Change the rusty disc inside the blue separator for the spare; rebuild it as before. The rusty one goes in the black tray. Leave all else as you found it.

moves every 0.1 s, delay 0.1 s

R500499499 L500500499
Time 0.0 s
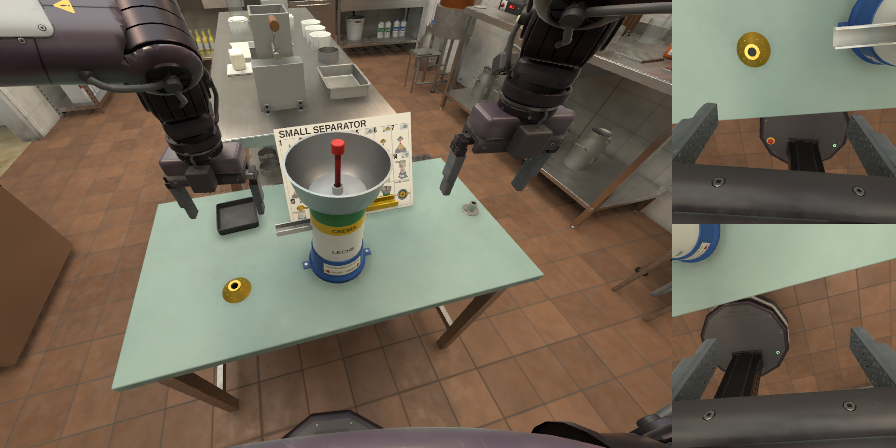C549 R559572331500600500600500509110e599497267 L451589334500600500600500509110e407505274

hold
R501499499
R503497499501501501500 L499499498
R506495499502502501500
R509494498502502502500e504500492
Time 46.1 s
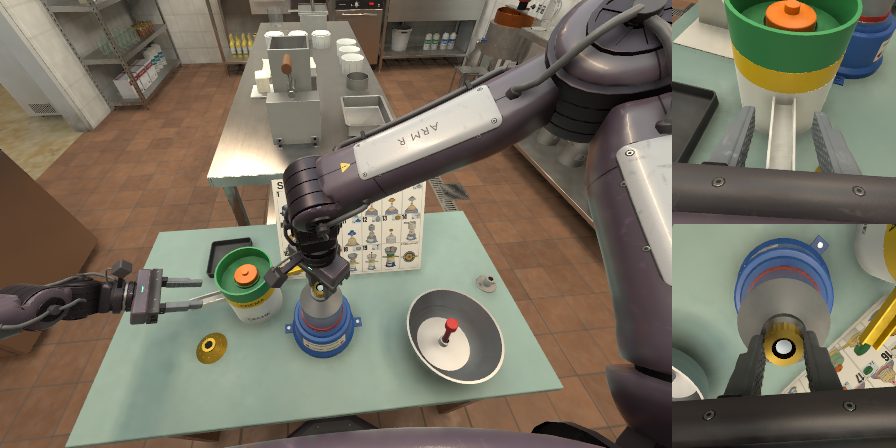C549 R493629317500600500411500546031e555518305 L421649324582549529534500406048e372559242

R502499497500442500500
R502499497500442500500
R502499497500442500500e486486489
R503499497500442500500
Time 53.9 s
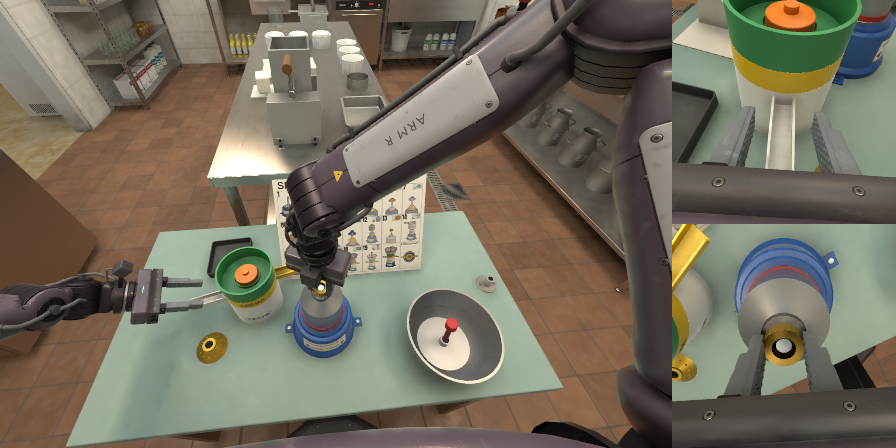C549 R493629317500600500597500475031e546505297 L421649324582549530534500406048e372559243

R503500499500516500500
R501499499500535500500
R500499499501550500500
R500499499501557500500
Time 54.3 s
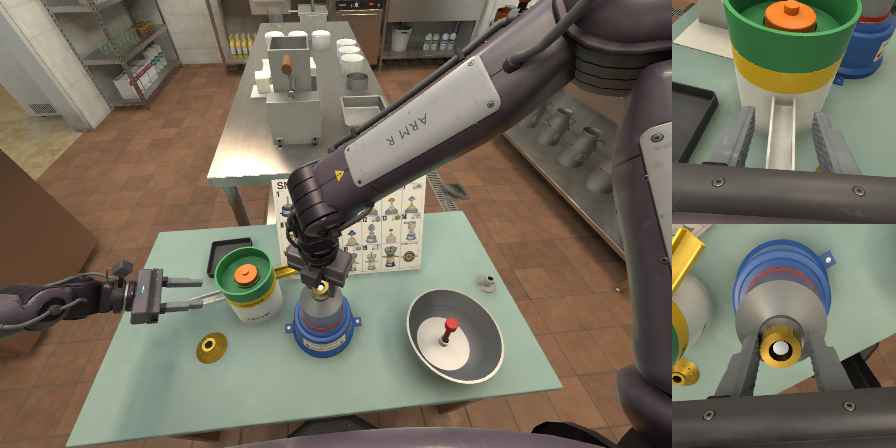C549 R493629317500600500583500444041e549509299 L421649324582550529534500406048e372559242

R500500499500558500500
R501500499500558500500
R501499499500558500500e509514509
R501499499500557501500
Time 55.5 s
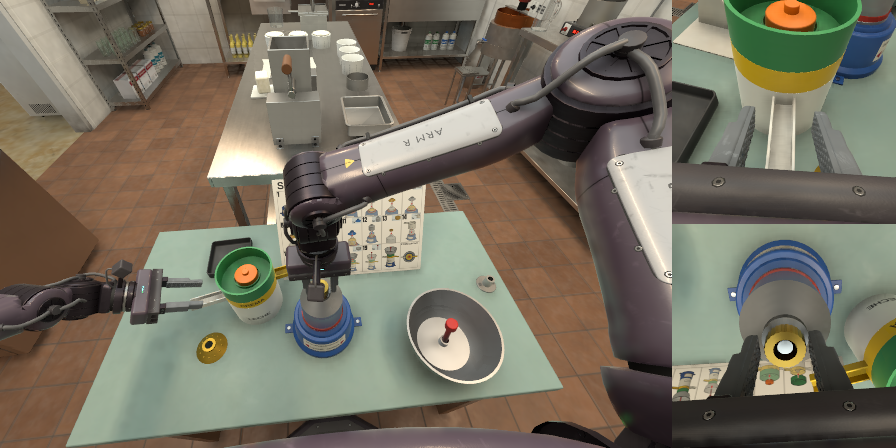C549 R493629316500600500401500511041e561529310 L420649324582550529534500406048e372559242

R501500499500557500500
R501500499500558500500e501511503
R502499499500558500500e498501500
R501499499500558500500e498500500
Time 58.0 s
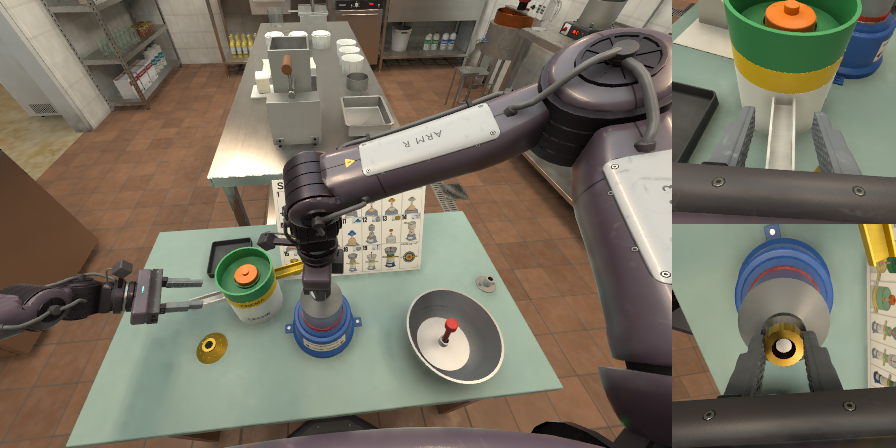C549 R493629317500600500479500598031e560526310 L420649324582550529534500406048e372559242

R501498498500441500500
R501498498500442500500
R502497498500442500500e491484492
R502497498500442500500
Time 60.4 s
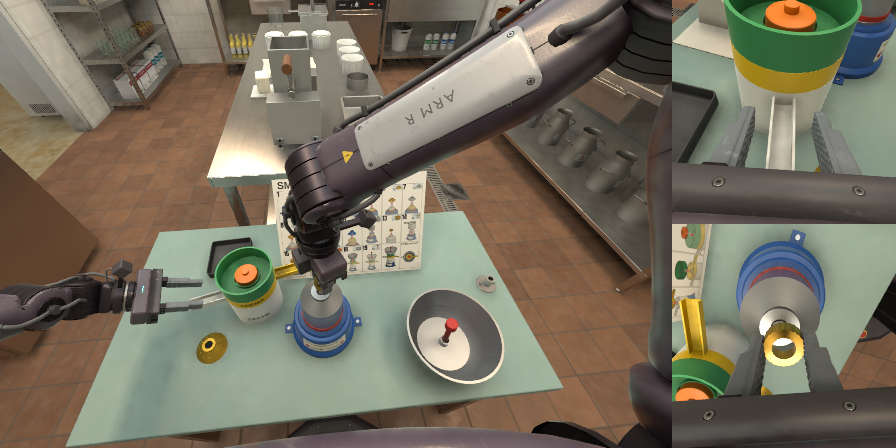C549 R495619315500600500546500411031e555503295 L421649324582549529534500406048e372559242

R524509482500532500500
R525514482500544500500e520511509
R523517483500549500500e518514510
R521518484501551500500e516517511
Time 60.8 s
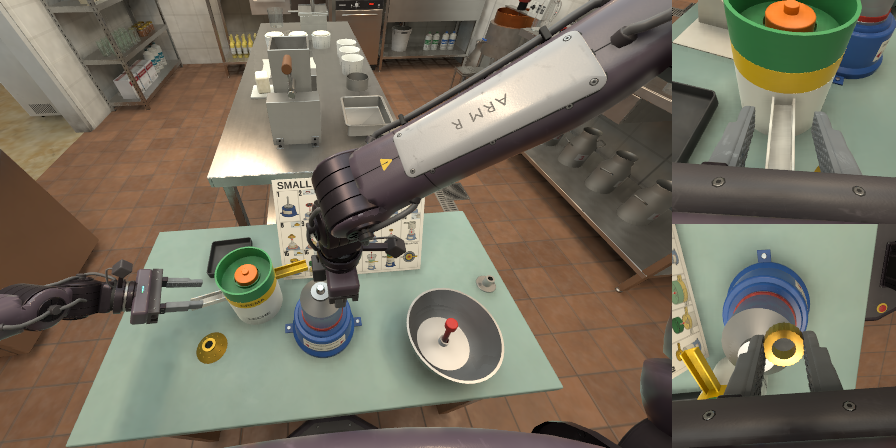C549 R505624308500600500494500400031e564507298 L420649324582550529534500406048e372559242

R519519484501551500500e515519512
R518520485500551500500e514520512
R518521486500552500500e512522511
R517523487500552500500e511523511
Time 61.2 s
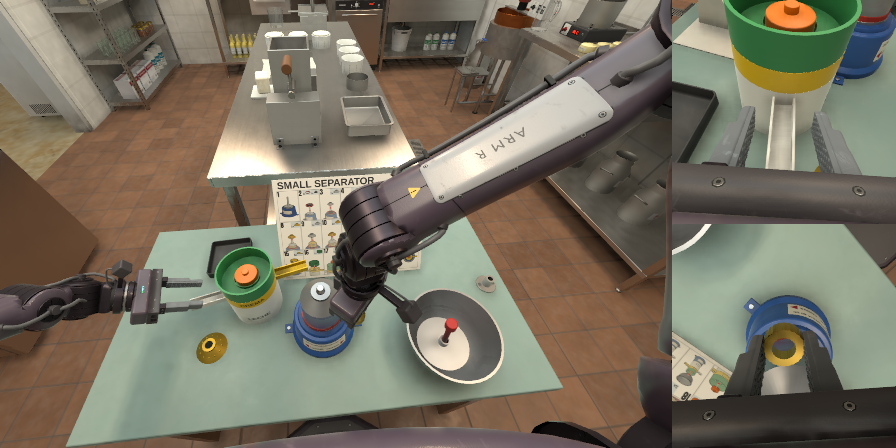C549 R513633302500600500426500433031e571516303 L420649324582550530534500406048e372559243

R516524488500551500500e510525511
R515525489500551500500e514534512
R513526490500552500500e517540511
R512526491500552500500e518544508
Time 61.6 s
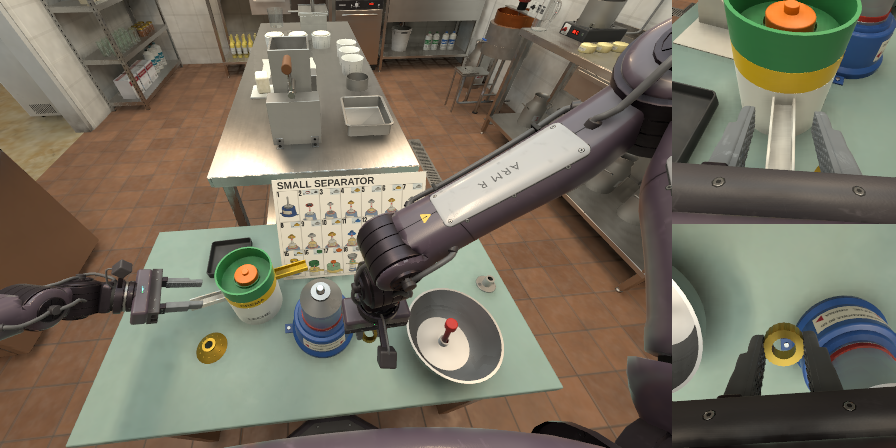C549 R519644297500600500400500506031e577530308 L420649324582550530534500406048e372559242

R510527492500551500500e516543506
R509528493501551500500
R507529495501552500500
R506529495500551500500
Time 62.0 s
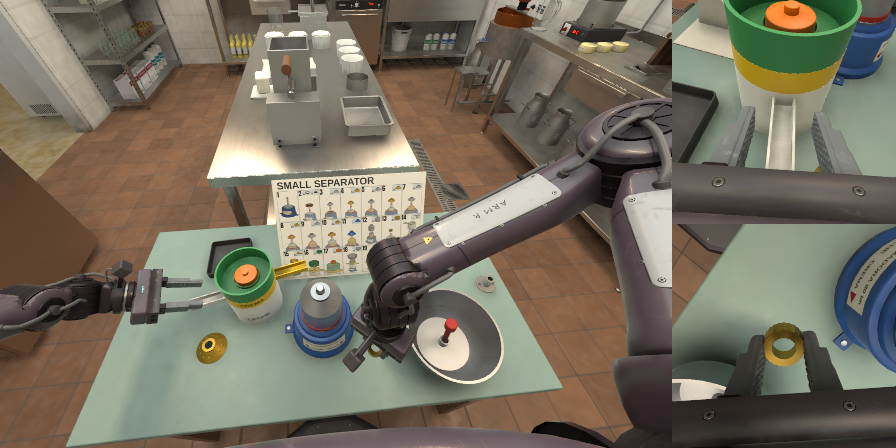C549 R523657294500600500434500575031e582548310 L420650324582550529534500406048e371559243

R505529496500551500500e503529499
R503528497500549500500
R502525498500541500500
R501522499500530500500
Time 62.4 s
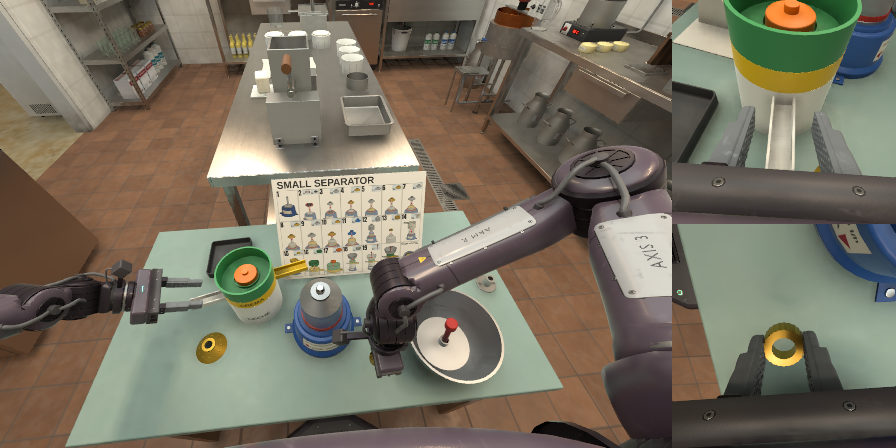C549 R525668293501600500495500600031e584557310 L420649324582550530534500406048e372559242

R501518499500516501500
R501515499500505501500
R501511500
R501507499501500500517
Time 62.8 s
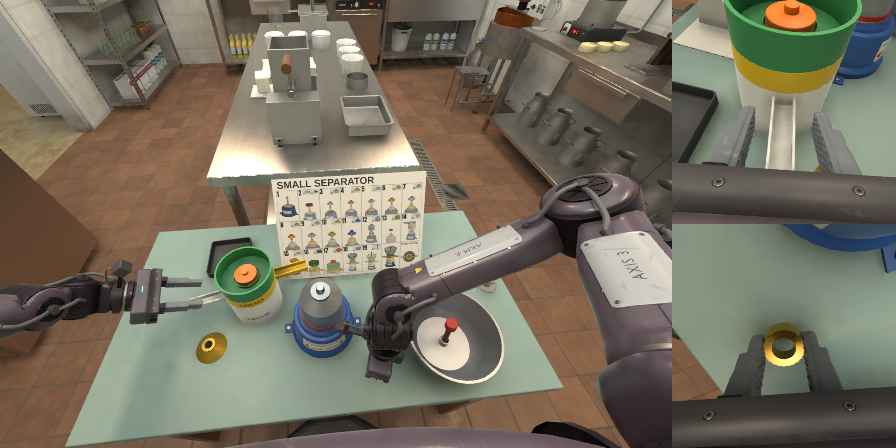C549 R525677293500600499524501597031e585565308 L420649324582550530534500406048e372559242

R501503499
R500501499500500500500
hold
hold
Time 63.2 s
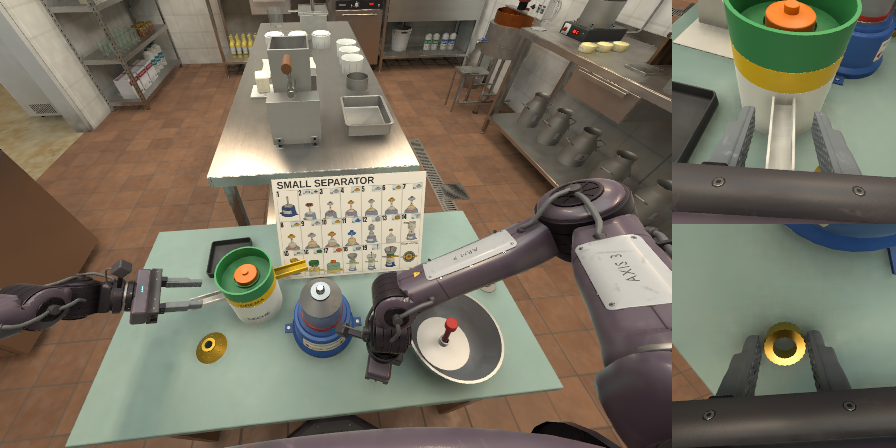C549 R525679293500600500524500597046e584566308 L420649324582550530534500406048e372559242

hold
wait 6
R500493499e499493502 L504493500500500500540
R500485499 L507487501500500501540
R501476499 L512478503499500502540
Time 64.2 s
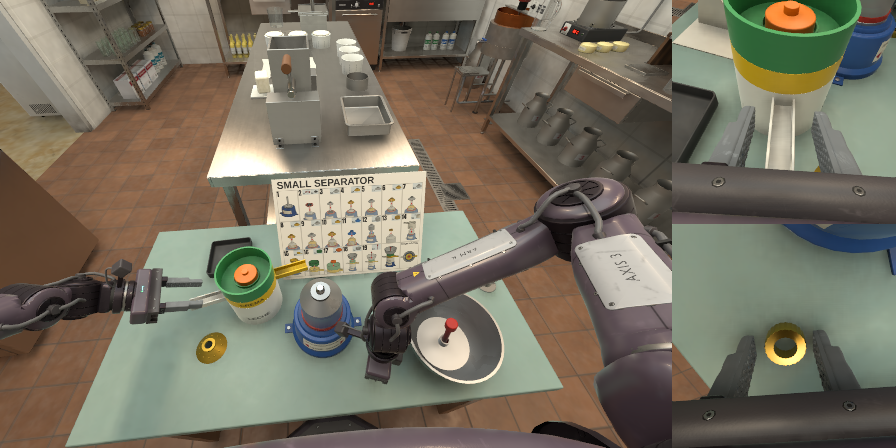C549 R525677293500600500524500597048e584564309 L421648324582550529534500406048e371558241

R502469500 L519469504498500503540
R505466500 L524463505496499506540
R509466500e513476497 L527460505494498509540
R518466501 L529460504493498512528
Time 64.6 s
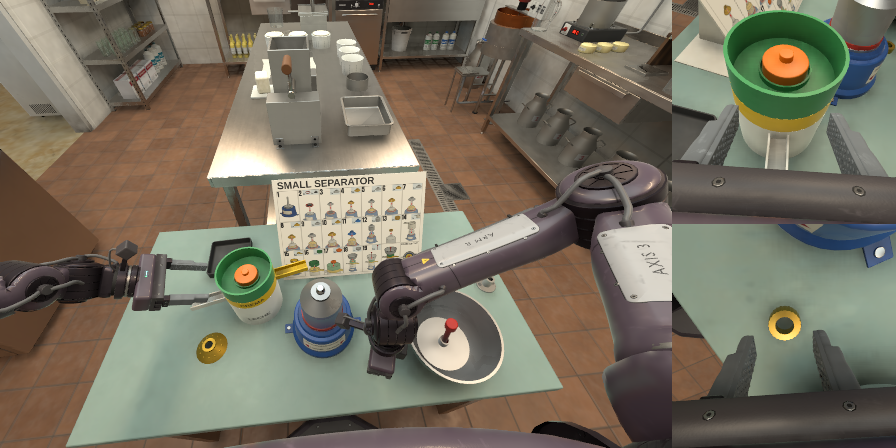C549 R526664293500600500524500597048e589555308 L429634327578557528535498407089e371555237

R523467501 L530462503493498513500
R520476500 L532464502493498513500e504485519
R513486500 L534466501493498513500
R506493500 L535468500493498513500
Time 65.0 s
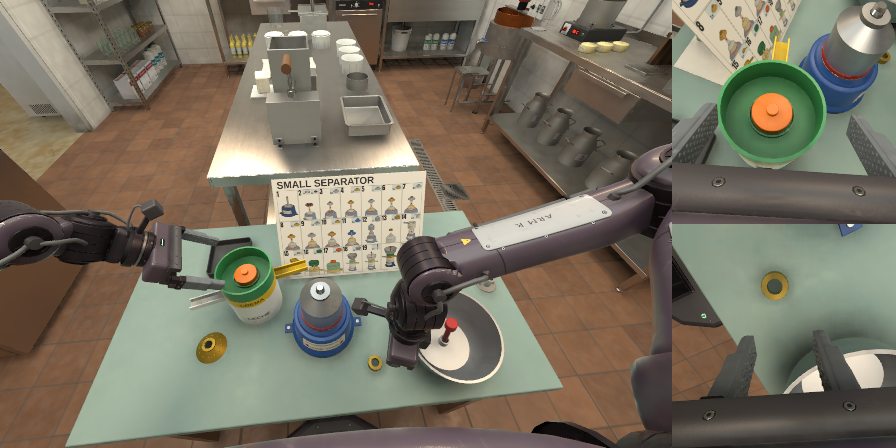C549 R534652294500600500524500597048e599548302 L442618328564573524539495408110e371549244

R502498500 L537471499492497513500
L541475497493497513500
R501500499 L544479494493497514500e526470549
L546486491493497514500e534469551
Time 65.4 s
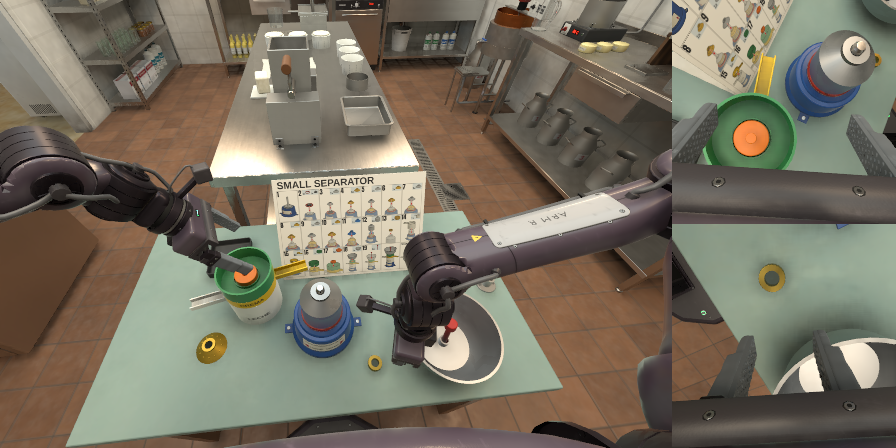C549 R534651294500600500524500597048e599547301 L459606328547587517545494411110e379538262

L547494489494497513500e542472550
L546505487494497513500
L543515486494496514500
L538525485494496514500
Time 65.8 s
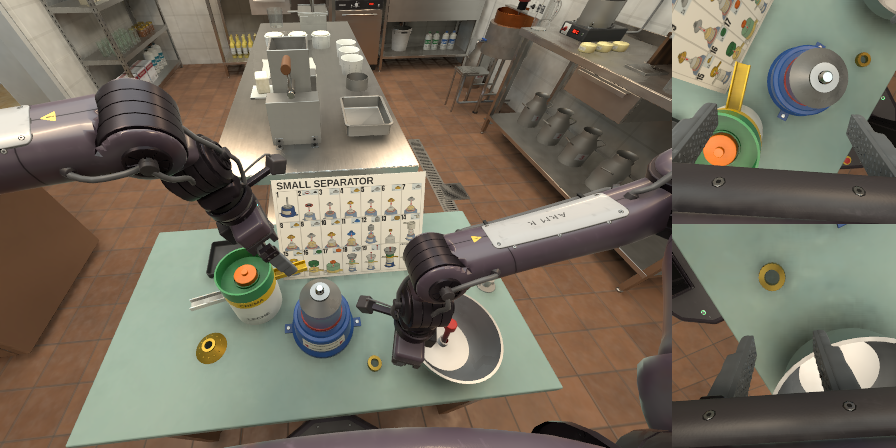C549 R534651294500600500524500597048e599548301 L479606323526596510550495414110e399528283

L532533484494497513500
L522536486495497512500e550506528
L513534489496497510500e542508520
L506525493498498507500
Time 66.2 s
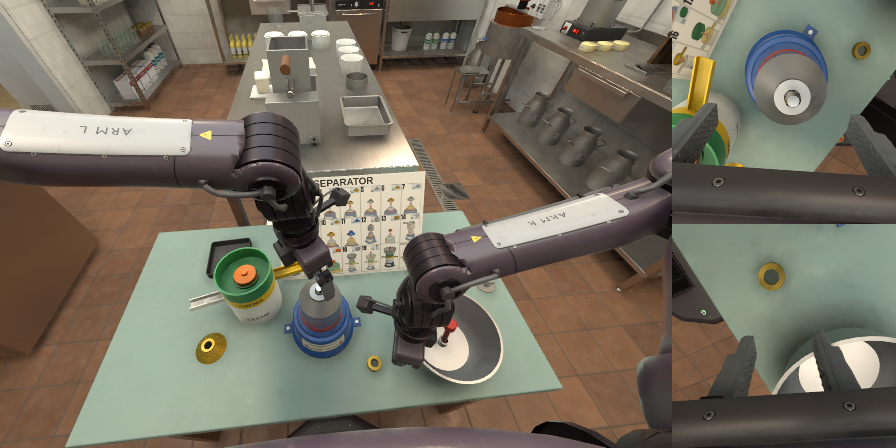C549 R534651293500600500524500597048e598547301 L491620317506600502556498417110e421530296

L501516497499499505500
L498507498
hold
L499500499
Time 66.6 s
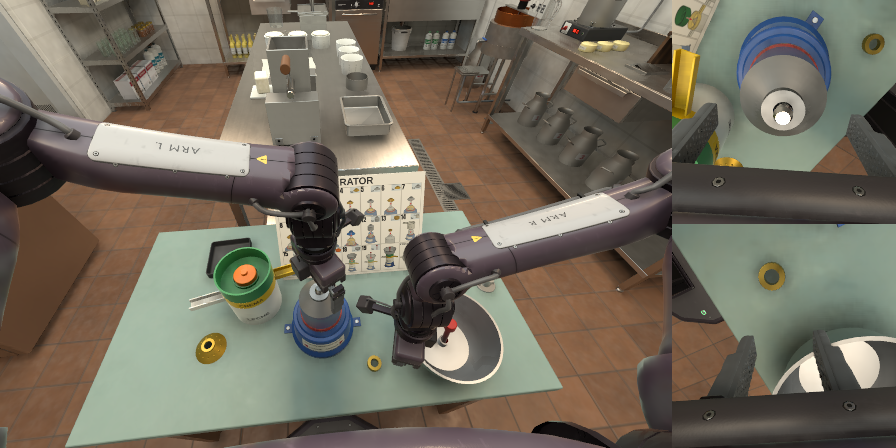C549 R534651293500600500524500597048e598547301 L492626316500600500557501418110e425531298

hold
L500499499
hold
hold
R498499499
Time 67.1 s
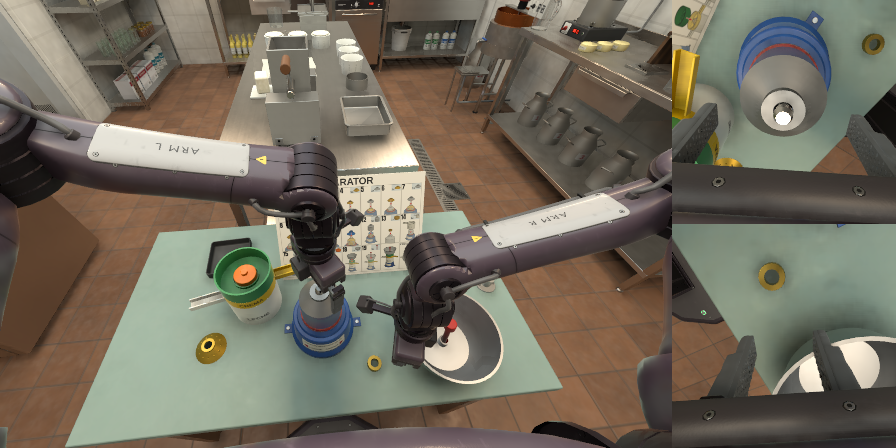C549 R534651293500600500524500597048e599547301 L492626316500600500557500418110e425532298

hold
hold
hold
L499504499
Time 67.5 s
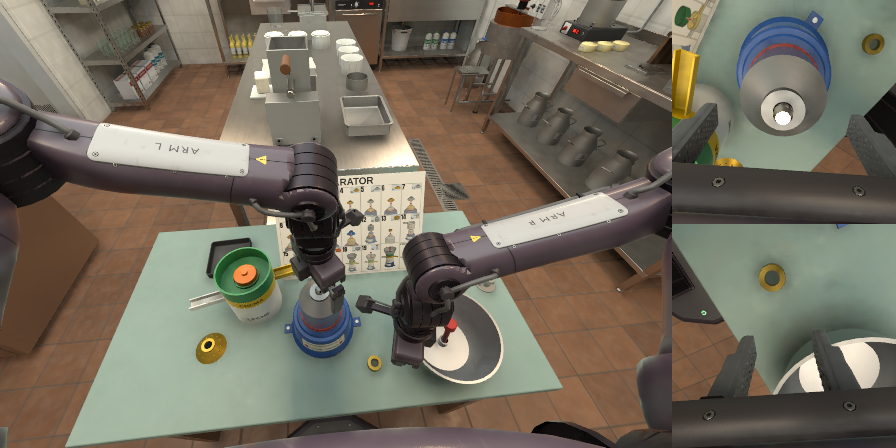C549 R534651293500600500524500597048e598547301 L492626316500600501557500418110e425531298

L498509499
L498516498499500500500
L499522498
L499525499
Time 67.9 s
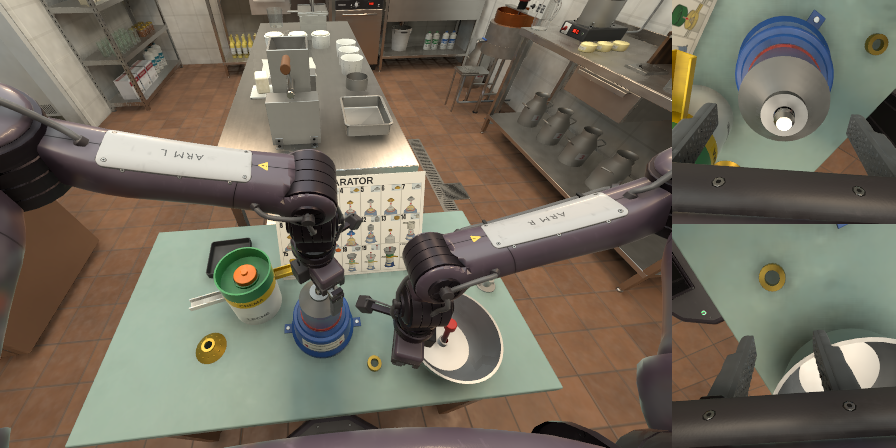C549 R534651293500600500524500597048e598547301 L492632316500600499557500418110e426536300

L499524499
L499521498
L499517499e503507502
L499512499
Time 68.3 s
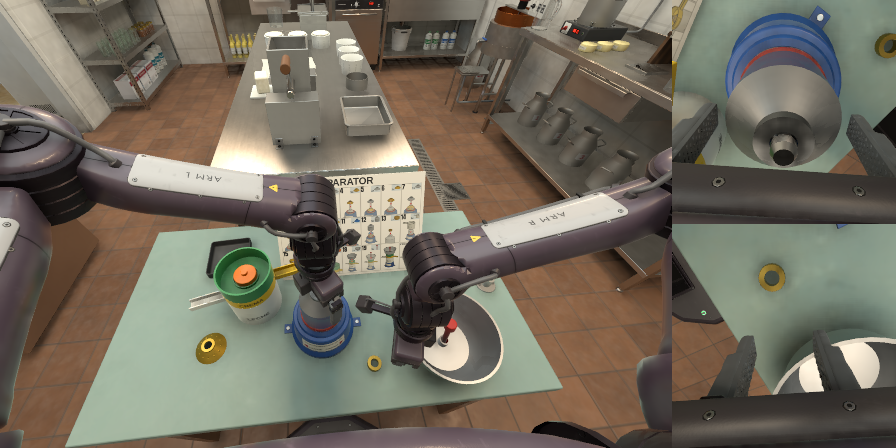C549 R534651293500600500524500597048e598547301 L492641316500600499557500418110e427540301

L500507499
hold
L499500499
L499499499501500500460
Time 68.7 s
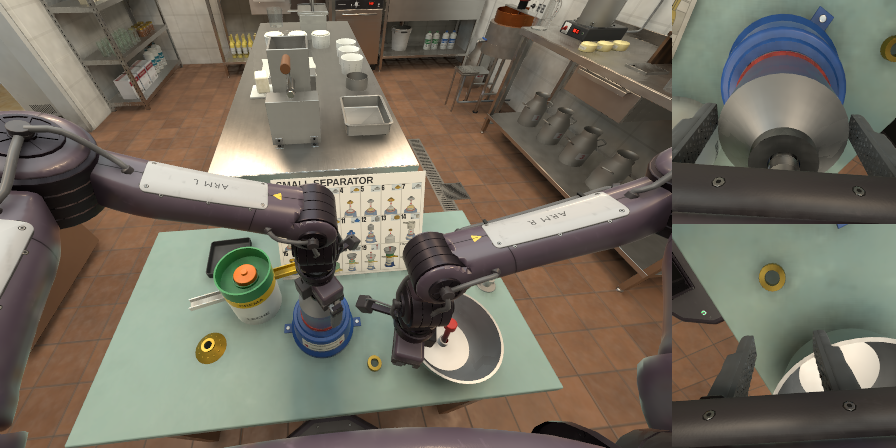C549 R534650293500600500524500597048e598547301 L492645316500600499557500418110e428541301

L499499499500500500460
L499499499500500500460
hold
hold
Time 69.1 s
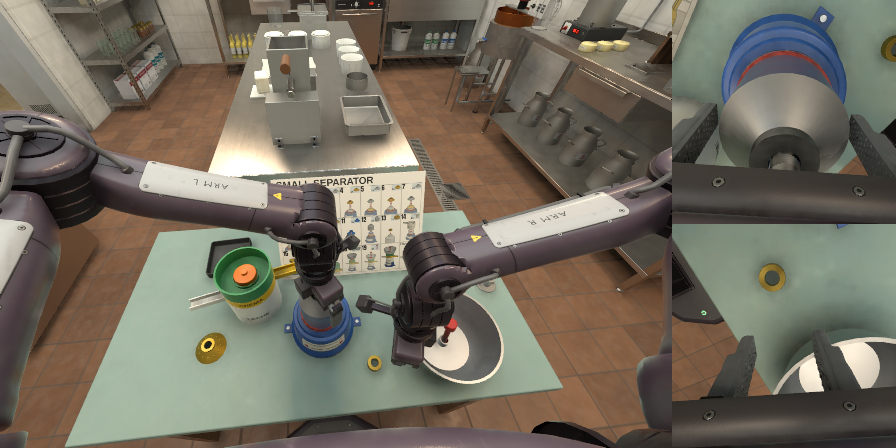C549 R534650293500600500524500597048e598547301 L492645316500600500557500418103e428541301

L499500499500500500460
L499500499500500500490
L499500499500500500490
L499500499500500500490
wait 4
L499493499
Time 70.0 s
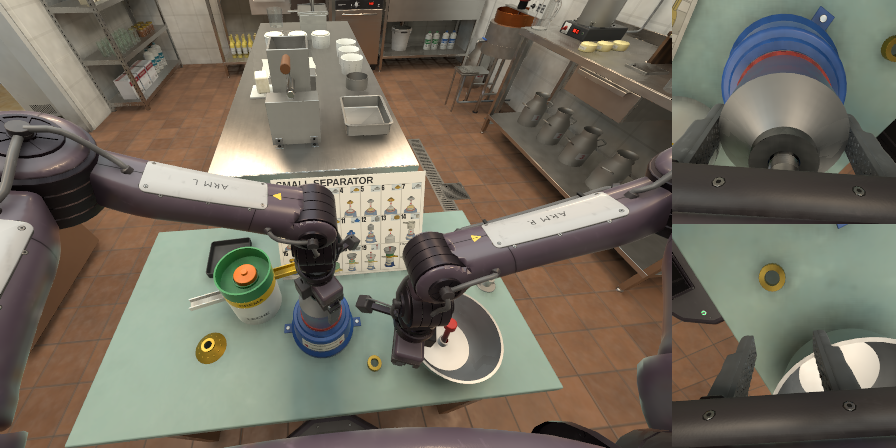C549 R534650293500600500524500597048e598547301 L492645316500600500557500418093e428541301

L499485499
L500474499
L500466498
L499461498e496479494
